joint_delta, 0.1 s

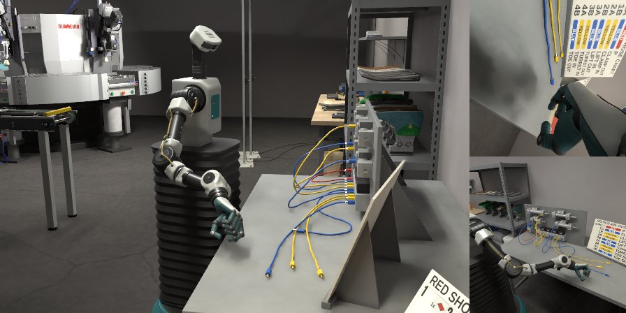R joints 10 50 67 5 -37 -13, 445 -734 53, -3 -79 -62, 100 1 -6, 12, tips 17 28 106, 17 66 108, 7 44 74, -10 40 66, -21 39 59. Torso joints 373. Base. Camera 1060 -2034 651, -39 89 -22, 92 40 -1

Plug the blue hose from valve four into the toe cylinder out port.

R503499494502503496501t500500500i500500500m500500500r500500500l500500500 B500495504
